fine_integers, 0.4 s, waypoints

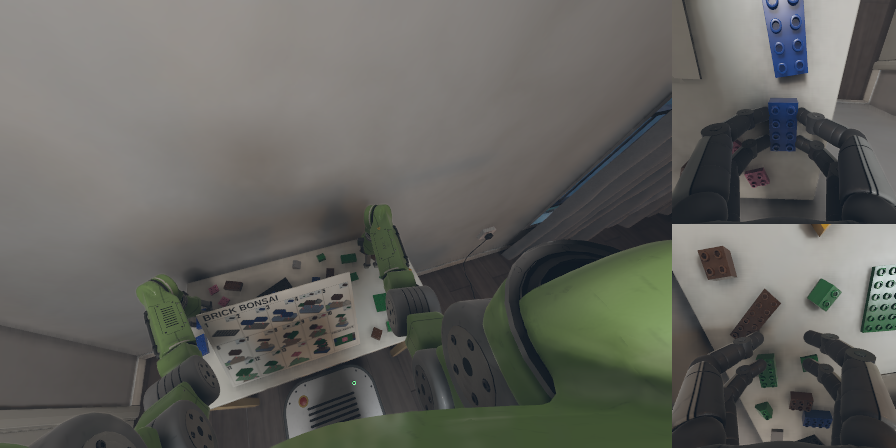R 502 -275 71, 0 0 -100, -98 19 0, 44, tips 18 -30 146, 18 30 147, -18 30 146, -18 -30 147. L 468 371 22, 0 0 -100, -3 100 0, 25, tips 18 19 146, 18 -22 146, -18 -21 146, -18 20 146. Base. Camera 104 -21 907, 57 -17 -81, -29 -96 0
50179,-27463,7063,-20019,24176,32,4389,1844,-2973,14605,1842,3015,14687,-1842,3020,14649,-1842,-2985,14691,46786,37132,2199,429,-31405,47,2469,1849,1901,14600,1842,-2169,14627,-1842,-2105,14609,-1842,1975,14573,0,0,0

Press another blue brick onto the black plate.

50203,-27371,7054,-20015,24176,34,4396,1844,-3043,14551,1842,3026,14694,-1842,3043,14649,-1842,-2974,14698,46845,37078,2923,430,-31406,42,1001,1844,-962,13122,1842,2030,12216,-1842,2076,12210,-1842,-1925,12372,7,4,0
